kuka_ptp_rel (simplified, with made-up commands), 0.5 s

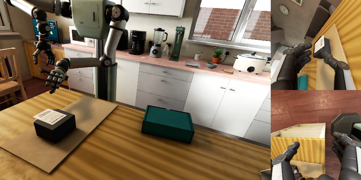R joints 100 46 -114 138 -73 -20 -1, 392 -196 1000, 20 1 -98, -98 0 -20, 93, tips 0 -57 145, 23 55 147, 0 54 146, -23 55 147. L joints 11 -7 -43 83 77 -16 15, 622 144 971, 82 52 -22, 0 -39 -92, 24, tips 0 22 144, 23 -20 147, 0 -20 146, -23 -20 146. Torso joints 842. Base. Camera 1091 756 1313, -86 -29 -43, -36 93 9

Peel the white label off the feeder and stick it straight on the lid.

R: PTP_REL {A1 0.09, A2 0.03, A3 0.01, A4 0.31, A5 -0.11, A6 -0.07, A7 0.29}
R: GRIP(93.5)
L: PTP_REL {A1 14.78, A2 -3.47, A3 2.00, A4 -26.95, A5 -7.11, A6 -1.95, A7 15.25}
L: GRIP(24.5)
